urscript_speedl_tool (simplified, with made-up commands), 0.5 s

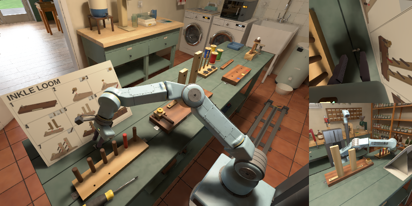R -227 563 413, -39 86 -33, -64 0 76, 32. Camera 601, 3 65 76, 100 -5 0

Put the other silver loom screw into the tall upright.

speedl(in_tool([0.002, -0.003, 0.045, 0.01, 0.02, -0.04]), a=5)
rq_move(140)
